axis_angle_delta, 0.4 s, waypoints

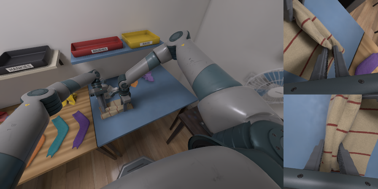R 553 -55 18, -2 16 -99, 99 11 0, 33. L 578 79 40, -71 0 -71, -58 58 58, 14. Base. Head -23 49. Camera 129 -30 649, 60 -25 -76, -38 -92 0

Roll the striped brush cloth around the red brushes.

right position: 0.0 0.0 0.0; gripper: 2.9
left position: 0.4 0.0 1.0; rotation: 0.03 -1.00 0.00 4.0; gripper: 2.6
